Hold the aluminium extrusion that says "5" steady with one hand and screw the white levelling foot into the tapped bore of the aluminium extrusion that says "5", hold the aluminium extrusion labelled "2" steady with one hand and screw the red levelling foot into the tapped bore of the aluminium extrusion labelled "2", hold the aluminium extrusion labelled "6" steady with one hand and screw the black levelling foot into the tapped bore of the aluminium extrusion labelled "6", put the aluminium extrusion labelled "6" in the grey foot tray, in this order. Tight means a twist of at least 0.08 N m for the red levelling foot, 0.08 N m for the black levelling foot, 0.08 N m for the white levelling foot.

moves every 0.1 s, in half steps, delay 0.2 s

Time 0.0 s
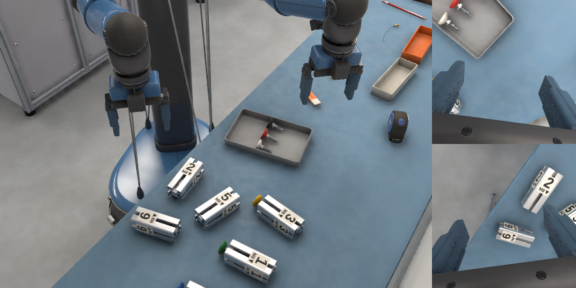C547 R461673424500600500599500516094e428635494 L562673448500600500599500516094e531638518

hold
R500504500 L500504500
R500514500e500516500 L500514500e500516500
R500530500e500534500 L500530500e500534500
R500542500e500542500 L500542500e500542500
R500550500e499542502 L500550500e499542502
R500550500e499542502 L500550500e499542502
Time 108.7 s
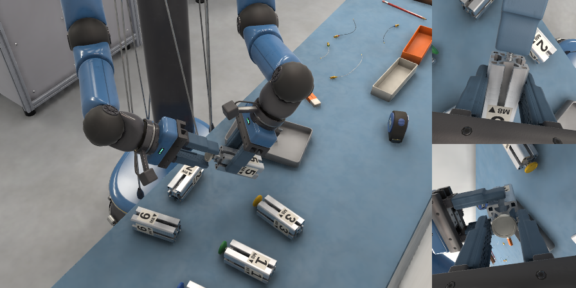C547 R498680411585550512450586494035e426655480 L507687412451587492484500599040e525654495

hold
hold
R500498500
hold
hold
R500498500509504500500
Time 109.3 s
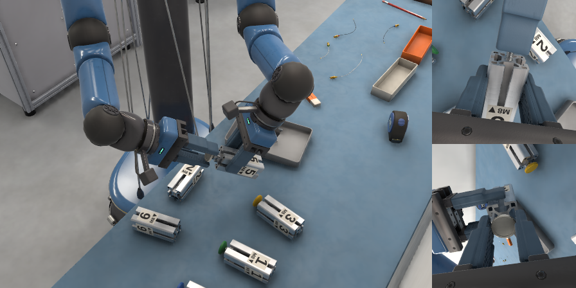C547 R498680411585551512450586494029e426655480 L507687412451587492484500599040e525654495

R500498500544526507500
R500498500579548512500
R499500502595558516500
R499500502600558516500
R500498500600558516500
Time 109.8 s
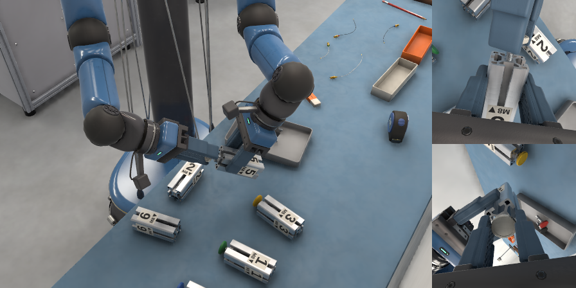C547 R498680411585551512449576541029e426655480 L507687412451587492484500599040e525654494

R500498500602558517500
R500498500602560517500
R499498502600560516500
R499498502600558516500
R500498500600558516500
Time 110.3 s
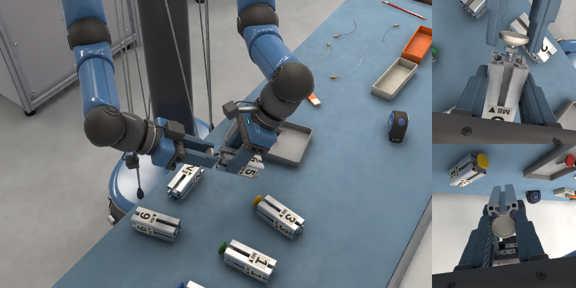C547 R498680411585552514487494599029e426654479 L507687412451586492483500599040e525654495

R500498500600558516500
R500498500600558516500
R500498500600558516500
R500498500599558518500
R500498500599558518500
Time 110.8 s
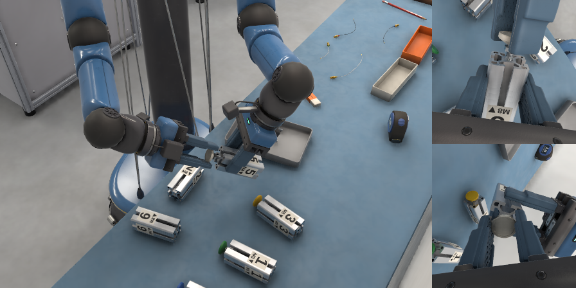C547 R498680411585551516535424554029e426653479 L507687412451587492483500599040e525654495

R502498501600560516500
R502498501600560516500
R500498500600558516500
R500498500600560516500
R500498500600560516500
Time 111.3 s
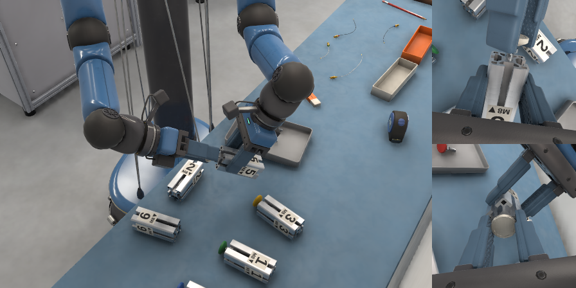C547 R498680411586549515550430449029e426654479 L507687412451587492483500599040e525654495

R500498500600558516500
R500498500600558516500
R500498500600560516500
R500498500600560516500
R500498500600558516500
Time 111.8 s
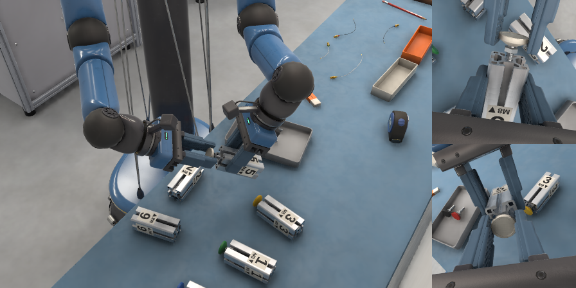C547 R498680411586549514502524403029e426654479 L507687412450586492483500599040e525654495

R500498500594554515500
R500498500558534510500
hold
hold
hold
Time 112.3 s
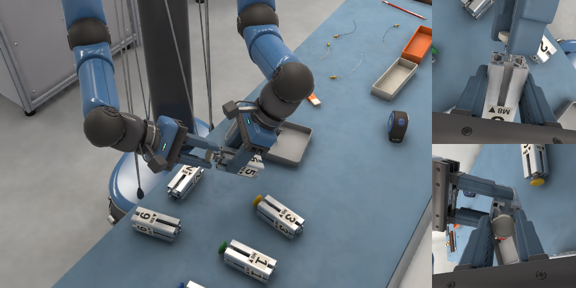C547 R498680411586550513461579452029e426654480 L507687412450586492483500599040e525654495

R500498500500500500506
hold
hold
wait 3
R499500502478488495500
R501500503436464489500
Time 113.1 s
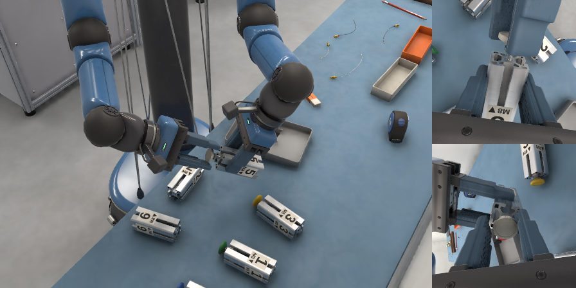C547 R499680410586550513461579452035e426654480 L507687412451587492484500599040e525654495

R501500503409446484500
R499498502402440485500
R499498502400442484500
R499500502401442482500
R499500502401440482500
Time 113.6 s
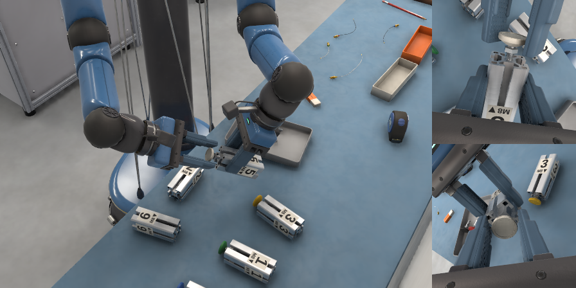C547 R499680411586549514488546412035e426654479 L507687412451587492484500599040e525654495

R500500500400440484500
R499500502400440484500
R499500502398440483500
R500500500401442482500
R500498500401442482500
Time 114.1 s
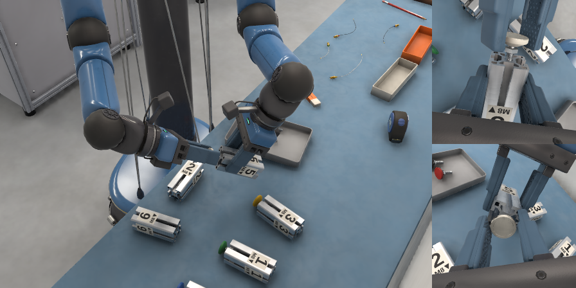C547 R499680411586549516541454421035e426653478 L507687412451587492484500599040e525654495

R499498502400440484500
R499500502400440484500
R500500500401440482500
R500500500401442482500
R500500500398442483500
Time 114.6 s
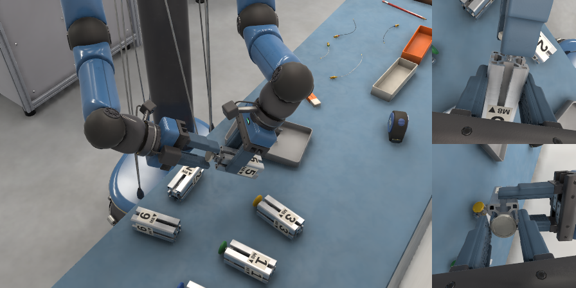C547 R498680411584551516545416531035e427653478 L507687412451587492484500599040e525654495

R500500500398440483500
R499498502400440484500
R499498502400442484500
R500500500401442482500
R500500500401440482500
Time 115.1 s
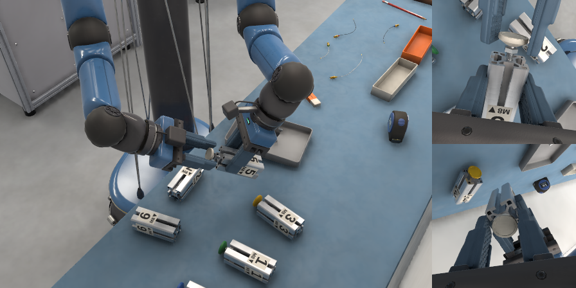C547 R498680411584552515494482598035e427654479 L507687412451587492484500599040e525654495

R500500500400442484500
R500500500400442484500
R502498501401440482500
R500498500401442482500
R499500502422456486500
